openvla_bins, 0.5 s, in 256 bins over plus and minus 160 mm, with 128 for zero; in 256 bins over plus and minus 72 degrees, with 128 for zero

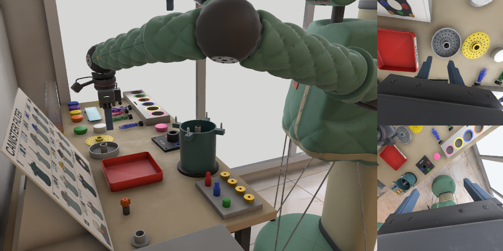R -64 -414 1106, 1 93 36, -2 -36 93, 110. L -256 -6 1027, 1 93 37, -28 -35 89, 39. Base. Camera 481, -1 -93 -37

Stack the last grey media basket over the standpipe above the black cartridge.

128 128 128 128 128 128 255 109 157 146 128 128 128 90 128 128 128
